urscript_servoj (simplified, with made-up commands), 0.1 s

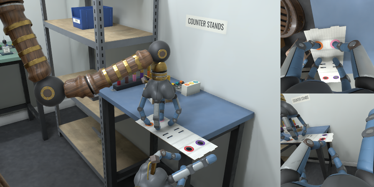R joints 51 50 -128 78 58 38 134, 699 -23 810, 65 76 0, 47 -40 -79, 20, tips 0 -20 179, 146 0 158, 0 19 178, -146 0 157. L joints -38 22 49 99 -14 -111 -116, 646 232 821, 3 -5 -100, 20 98 -4, 66, tips 0 43 180, 47 -5 180, 0 -42 179, -42 0 179. Torso joints 412. Base. Camera 591 -728 1366, -2 91 -40, 100 3 0
right: servoj([0.8979, 0.8724, -2.2409, 1.3565, 1.0130, 0.6563, 2.3423])
right: rq_move(229)
right: set_thumb([0.000, -0.020, 0.179])
right: set_index([0.146, 0.000, 0.158])
right: set_middle([0.000, 0.019, 0.178])
right: set_ring([-0.146, 0.000, 0.157])
left: servoj([-0.6641, 0.3762, 0.8618, 1.7298, -0.2426, -1.9417, -2.0279])
left: rq_move(169)
left: set_thumb([0.000, 0.043, 0.180])
left: set_index([0.047, -0.005, 0.180])
left: set_middle([0.000, -0.042, 0.179])
left: set_ring([-0.042, 0.000, 0.179])
set_torso([0.412])
set_base([0.000, 0.000, 0.0000])

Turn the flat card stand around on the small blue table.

right: set_thumb([0.000, -0.020, 0.178])
right: set_middle([0.000, 0.020, 0.178])
right: set_ring([-0.147, 0.000, 0.157])
left: servoj([-0.6237, 0.4348, 0.8374, 1.7054, -0.3141, -1.9526, -1.9962])
left: rq_move(166)
left: set_thumb([0.000, 0.045, 0.180])
left: set_index([0.041, 0.003, 0.178])
set_base([0.000, 0.000, 0.0003])
